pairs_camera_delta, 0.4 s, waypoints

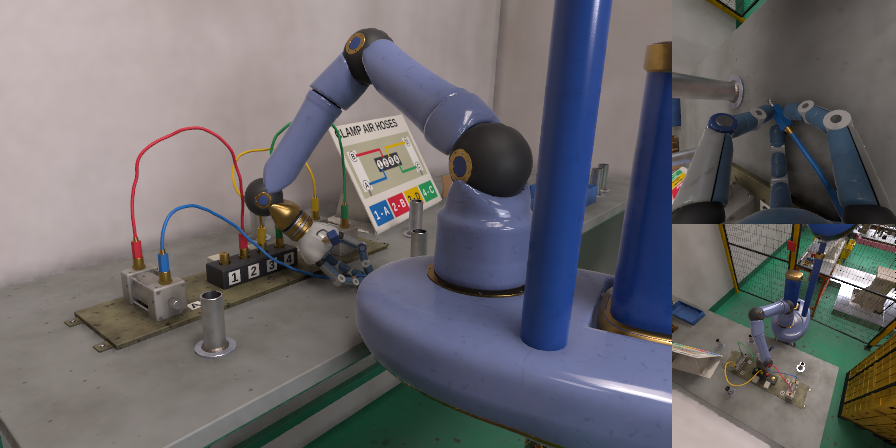R 47 108 1094, 74 64 22, -67 72 18, 19, tips 0 -22 147, 16 -1 143, -15 -1 143. Base. Camera 428, -1 -96 -29

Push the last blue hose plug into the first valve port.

position x=+3 y=-14 z=-4 rotation rx=-0.2 ry=-0.1 rz=+0.1 grip=-19 thumb thumb_x=+0 thumb_y=+9 thumb_z=-4 index index_x=-7 index_y=+6 index_z=+0 middle middle_x=+7 middle_y=+6 middle_z=-1 | base forward=+0 left=+0 turn_left=+0.0
